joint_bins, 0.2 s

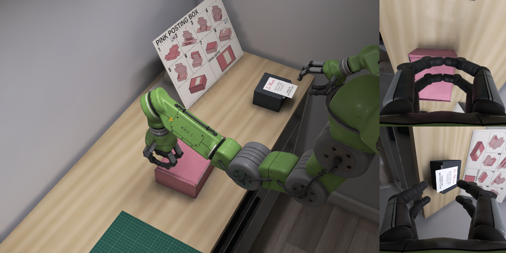R joints 19 -23 63 60 61 -85 -31, 584 -221 146, 59 39 -71, 59 39 70, 56, tips 18 -36 147, 18 36 147, -18 36 147, -18 -36 146. L joints 24 16 38 52 53 -138 -119, 535 402 140, -3 -2 -100, 84 54 -4, 0, tips 18 8 130, 18 -5 130, -18 -6 130, -18 7 130. Torso joints 788. Base. Camera -278 784 1287, 58 -34 -74, -51 -86 0

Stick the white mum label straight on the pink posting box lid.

135 128 114 131 144 148 101 107 128 128 128 128 126 128 128 127 128 128 130 128 128 127 129 128 128 127 128 1 128 128 128 128 128 128 128 128 128 128 128 128 128 128 128 128
